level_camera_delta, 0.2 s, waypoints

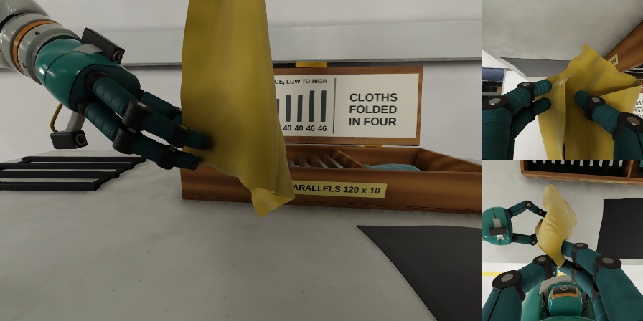R 0 -169 203, 3 100 -1, 100 -3 0, 0, tips 0 -9 146, 12 2 148, -12 0 147. L -49 40 206, 85 53 -6, 8 -1 100, 26, tips 0 22 145, 12 -21 147, -12 -21 147. Base. Head 5 16. Camera 176, 0 28 96, 100 0 0

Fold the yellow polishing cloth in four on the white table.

R499501500500500500501t500509496i500491496m500493497 L500499500500500501491t500495500i500506500m500505500 B500500500
